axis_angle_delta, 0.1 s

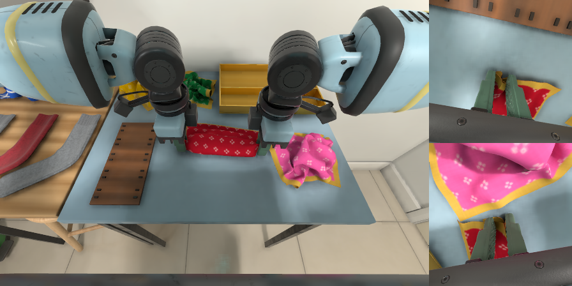R 485 -112 16, -1 0 -100, -100 4 1, 16. L 496 79 17, 0 -1 -100, 100 -3 0, 16. Base. Head 0 54. Camera 243 0 369, 58 0 -81, 0 -100 0

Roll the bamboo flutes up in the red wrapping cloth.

right position: -0.1 0.0 0.1; rotation: 0.01 0.87 0.49 0.1; gripper: 0.8
left position: -0.1 0.0 0.0; gripper: 0.8
